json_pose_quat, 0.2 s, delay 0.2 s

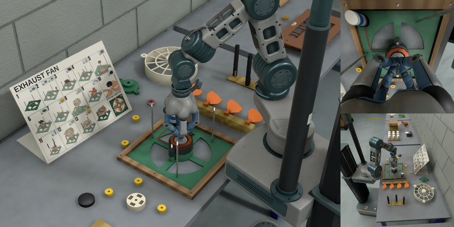R 348 188 895, 0 0 -100, -83 56 0, 4, tips 0 -11 156, 13 0 157, 0 12 156, -10 0 157. Base. Camera -609 1089 2024, 58 -52 -63, -67 -74 0
{"arm": {"position": [0.348, 0.188, 0.895], "rotation": [0.001, -0.471, 0.882, 0.001], "gripper": 0.004, "thumb": [0.000, -0.011, 0.156], "index": [0.013, 0.000, 0.157], "middle": [0.000, 0.012, 0.156], "ring": [-0.010, 0.000, 0.157]}, "base": [0.000, 0.000, 0.000]}

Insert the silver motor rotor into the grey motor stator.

{"arm": {"position": [0.347, 0.187, 0.878], "rotation": [0.001, -0.472, 0.882, 0.000], "gripper": 0.000, "thumb": [0.000, 0.017, 0.136], "index": [-0.029, -0.001, 0.121], "middle": [0.001, -0.028, 0.121], "ring": [0.031, -0.001, 0.119]}}
